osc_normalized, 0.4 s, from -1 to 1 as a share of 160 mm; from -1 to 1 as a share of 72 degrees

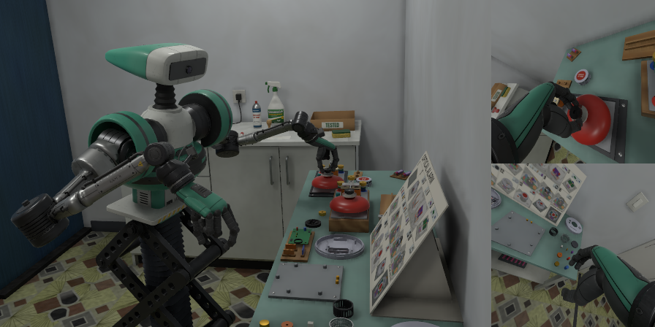R 429 -363 193, 0 0 -100, 100 9 0, 49, tips 15 14 124, 24 79 125, 6 79 125, -10 40 66, -21 39 60. L 356 540 82, 0 0 -100, -55 -83 0, 27, tips 15 -26 124, 24 -68 126, 6 -68 125, -10 -40 64, -21 -39 58. Base. Camera 995 -1192 648, -48 83 -28, 88 48 -7

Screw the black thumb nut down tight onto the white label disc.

[0.000, 0.000, 0.000, 0.000, 0.000, 0.000, -0.04, 0.000, 0.000, 0.000, 0.000, 0.000, 0.000, 0.000, 0.000, 0.000, 0.000, 0.000, 0.000, 0.000, 0.000, 0.000, 0.000, 0.005, 0.001, 0.003, -0.003, 0.000, 0.80, 0.005, -0.025, -0.008, -0.005, 0.014, -0.005, -0.002, 0.005, -0.002, 0.000, -0.001, -0.008, -0.001, 0.001, -0.006, 0.000, 0.000, 0.000]
